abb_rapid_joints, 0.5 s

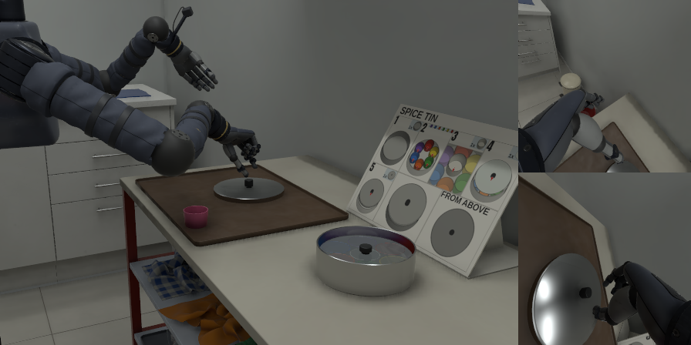R joints 58 25 -73 98 19 -64 22, 615 -34 75, 42 -25 -87, 69 71 14, 27, tips 15 18 124, 15 75 125, 6 44 74, -10 40 66, -22 39 60. L joints 60 41 -40 119 33 -109 136, 589 219 289, 63 -43 -65, -31 -90 29, 96, tips 15 12 123, 21 -106 124, 4 -106 125, -13 -107 122, -28 -104 102. Torso joints 725. Base. Camera 92 -1460 501, 35 90 -28, 93 -36 0
T_ROB_R: MoveAbsJ [57.9,25.4,-73.1,98.4,19.2,-63.8,22.2], vmax, fine, tool0;
T_ROB_R: g_MoveTo 26.7;
T_ROB_R: Set_thumb [15.0,17.8,124.3];
T_ROB_R: Set_index [15.1,75.3,125.4];
T_ROB_R: Set_middle [6.4,43.7,74.3];
T_ROB_R: Set_ring [-9.9,39.9,66.2];
T_ROB_R: Set_little [-21.6,38.8,59.7];
T_ROB_L: MoveAbsJ [59.8,40.6,-39.9,119.1,33.1,-109.1,136.0], vmax, fine, tool0;
T_ROB_L: g_MoveTo 96.0;
T_ROB_L: Set_thumb [15.0,12.0,123.1];
T_ROB_L: Set_index [21.1,-105.6,124.2];
T_ROB_L: Set_middle [4.0,-106.2,125.3];
T_ROB_L: Set_ring [-12.6,-106.9,121.5];
T_ROB_L: Set_little [-28.1,-104.4,102.2];
Set_torso [724.5];
Set_base [0.0,0.0,0.0];

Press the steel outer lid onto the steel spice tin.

T_ROB_R: MoveAbsJ [57.4,24.6,-73.6,97.3,18.8,-61.9,21.5], vmax, fine, tool0;
T_ROB_R: g_MoveTo 27.1;
T_ROB_R: Set_thumb [15.4,17.8,124.4];
T_ROB_R: Set_index [15.0,75.4,125.4];
T_ROB_R: Set_middle [6.4,43.8,74.4];
T_ROB_R: Set_ring [-9.9,39.8,66.2];
T_ROB_R: Set_little [-21.3,38.9,59.7];
Set_base [0.2,0.0,0.0];
